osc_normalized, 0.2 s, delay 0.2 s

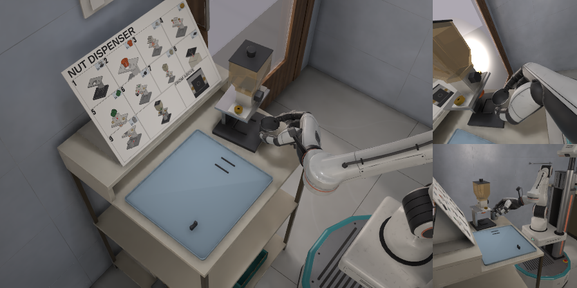R 533 101 82, 83 3 -56, 3 -100 -1, 32, tips 22 30 176, 22 103 178, 9 64 89, -14 60 80, -31 59 73. Camera 114 838 1138, 38 -45 -81, -76 -65 0

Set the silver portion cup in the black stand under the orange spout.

[0.058, 0.006, -0.016, 0.000, 0.000, 0.000, 0.75, 0.000, 0.000, 0.000, 0.000, 0.000, 0.000, 0.000, 0.000, 0.000, 0.000, 0.000, 0.000, 0.000, 0.000, 0.000]
